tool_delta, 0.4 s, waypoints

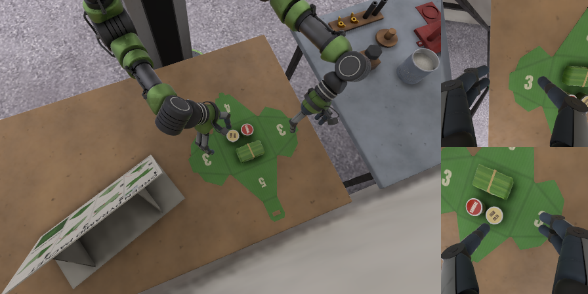R 8 805 279, 30 94 -17, -62 5 -78, 83, tips 0 -51 146, 12 49 147, -12 49 147. L 294 803 326, 4 98 -19, -92 -3 -38, 82, tips 0 49 145, 12 -50 147, -12 -50 147. Base. Camera 1655, 2 96 29, 100 -2 0

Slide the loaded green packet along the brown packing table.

R492553504493497534476t500512491i500487490m500488491 L477512515496491500477t500489491i500513491m500513491 B500500500
